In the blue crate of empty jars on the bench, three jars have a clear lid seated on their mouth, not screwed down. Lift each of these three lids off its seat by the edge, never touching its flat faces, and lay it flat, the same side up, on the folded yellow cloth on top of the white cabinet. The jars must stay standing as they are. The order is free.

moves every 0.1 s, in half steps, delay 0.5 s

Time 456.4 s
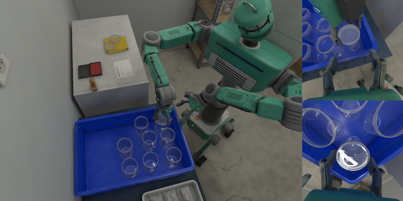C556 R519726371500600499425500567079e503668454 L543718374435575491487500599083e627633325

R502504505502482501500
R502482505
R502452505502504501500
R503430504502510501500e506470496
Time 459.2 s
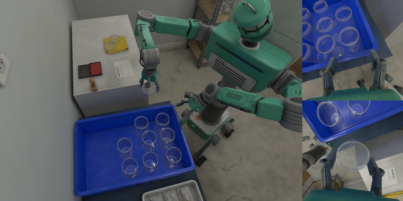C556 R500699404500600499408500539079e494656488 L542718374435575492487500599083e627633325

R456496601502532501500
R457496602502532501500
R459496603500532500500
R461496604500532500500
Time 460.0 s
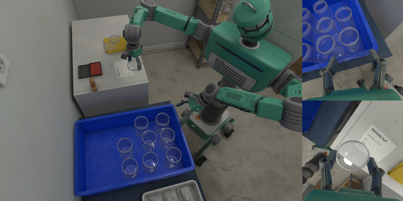C556 R478699447500600500436500577079e499662528 L542718374435575492487500599083e627633325

R465502605500534500500
R466508606502534501500
R467514600502532501500
R473524589502532501500
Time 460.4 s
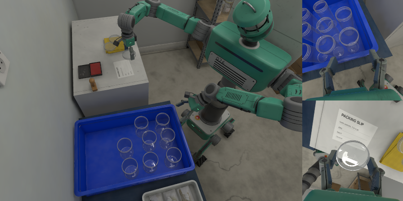C556 R468699472500600499459501591079e508667547 L542718374435575492487500599083e627633325

R478532574502532501500
R485536548502528501500
R493536523500522500500
R501522507
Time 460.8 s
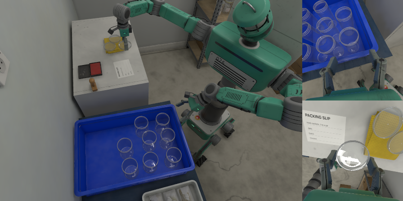C556 R461700492500600499480501598079e513671555 L542718374435575492487500599083e627633325

hold
hold
R503494499
hold
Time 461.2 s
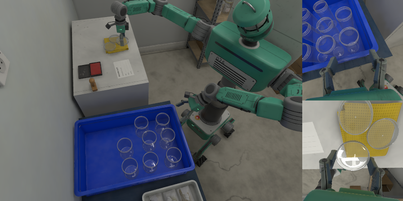C556 R456708508500600499502501600079e519675561 L542718374435575491487500599083e627633325

hold
hold
R504494497
hold
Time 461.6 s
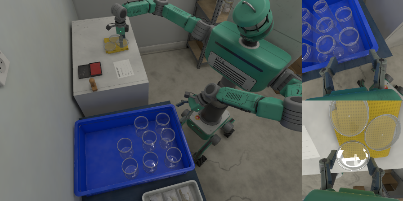C556 R456711509500600500507500600079e520676561 L542718374435575492487500599083e627633324

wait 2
R500506500
R500516500
R503520499
R503516499
R503512499
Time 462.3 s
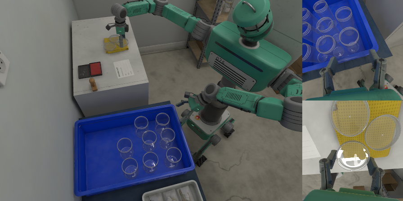C556 R455711509500600500507500600079e519676561 L542718374435575492487500599083e627633324

R503508499500502500510
R504502500500502500508
R504500500500500500500
hold
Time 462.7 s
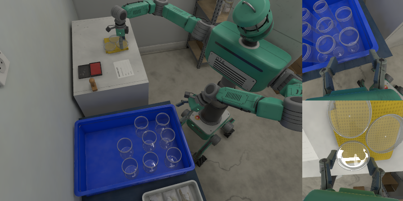C556 R455715509500600500507500600079e520676562 L542718374435575492487500599083e627633324

R502496501
hold
hold
hold
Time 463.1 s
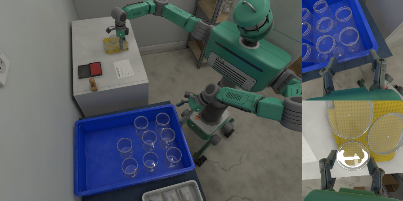C556 R455716509500600500508500600085e520676562 L543718374435575492487500599083e627633324

R503478499 L508478502
R505458498501500503500 L513460502
R512438499501500507500 L517452502
R523428498502500514513 L518454500
R540424496503500521500 L516454499
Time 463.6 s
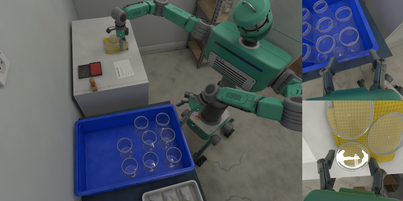C556 R455717509500600500508500600087e520676562 L542718374435575492487500599083e627633325

R559432494503500526500 L515454501
R571442493503500529500e531512527 L516454504
R575452493503500529500e534512526 L515454501e522480505
R571464493503500526500 L513456500
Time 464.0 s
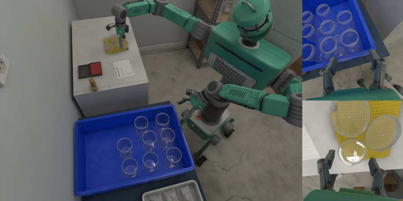C556 R456708509497600500508500600087e521676562 L545711374435575492487500599083e632627326

R562474493503500526500 L513464500
R548478493502500523500 L508474502
R538484497503500517500
R521490497502500510500
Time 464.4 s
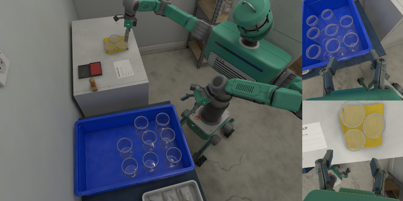C556 R466696508479598502508500600100e525678566 L547703375435575492487500599083e636622327

hold
hold
hold
hold
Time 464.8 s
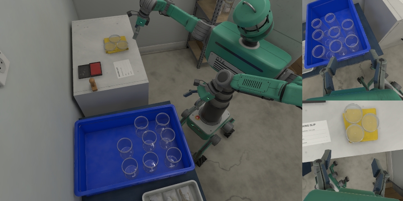C556 R480689506459591504508499600100e532682571 L549696375435575492487500599083e641618327

hold
hold
hold
hold
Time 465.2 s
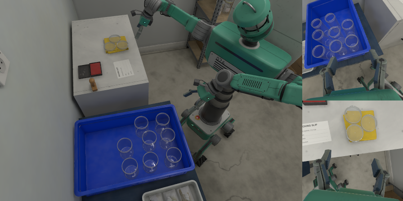C556 R482689506456590504508499600100e532682571 L549696375435575492487500599083e641618327

hold
hold
hold
hold
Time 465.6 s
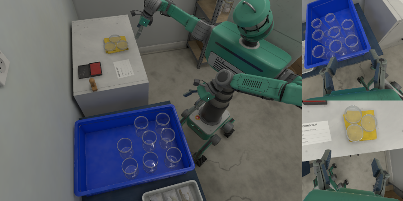C556 R482689506456590504508499600100e532682571 L549696375435575492487500599083e641618327

hold
hold
hold
hold
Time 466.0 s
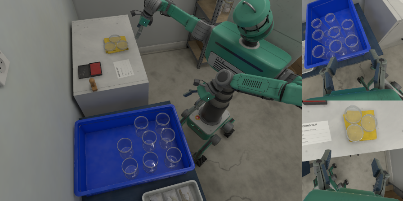C556 R482689506456590504508499600100e532682571 L549696375435575492487500599083e641618327

done
